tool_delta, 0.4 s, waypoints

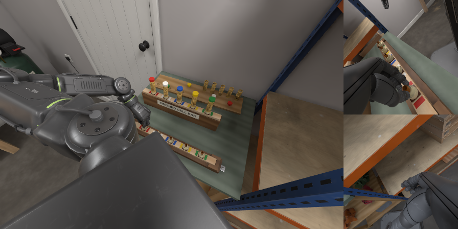R 367 487 -212, -63 48 61, 74 61 28, 81, tips 13 -10 103, 18 89 104, 3 90 105, -11 90 102, -24 88 86. L -137 527 342, 0 100 0, -83 0 56, 4, tips 12 -30 104, 21 -49 106, 6 -44 106, -9 -35 50, -18 -34 45. Base. Head 53 53. Camera 592, 0 80 61, 100 0 0

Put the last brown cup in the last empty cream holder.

R500500500 L500500500500500500506t500502500i499496500m500497500r500500499l500500499 B500500500
